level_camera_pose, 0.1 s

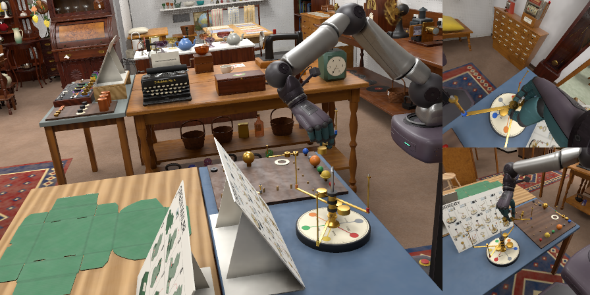R 253 486 1208, 25 96 14, 47 0 -88, 8, tips 15 31 124, 15 62 125, 7 45 63, -10 42 56, -22 42 51. Base. Camera 736, -3 36 93, 100 9 0
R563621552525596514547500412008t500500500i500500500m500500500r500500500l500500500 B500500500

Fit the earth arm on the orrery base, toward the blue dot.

R564622537525596511538501407000t501509497i501490497
